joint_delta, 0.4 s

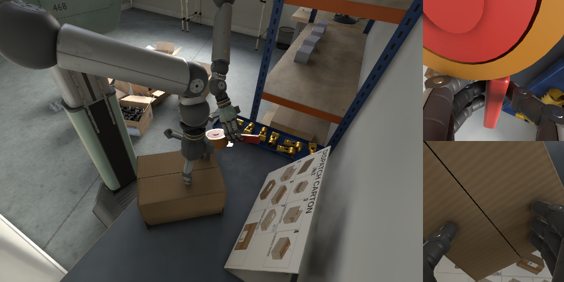R joints 86 1 -113 62 -67 8 42, 576 6 209, -2 2 -100, -37 93 2, 91, tips 0 -56 145, 23 53 146, 0 53 146, -23 53 146. L joints 63 58 -122 98 6 -32 39, 533 317 89, 62 -9 -78, -29 90 -33, 16, tips 0 20 144, 23 -12 147, 0 -13 147, -23 -15 146. Torso joints 926. Base. Camera 883 -298 776, -44 54 -72, 75 66 4

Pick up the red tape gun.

R495500497491504506491497t500503501i500500500m500500500r500499500 L388602508541817648373485t500471486i500519491m500518492r500517493 B500500500
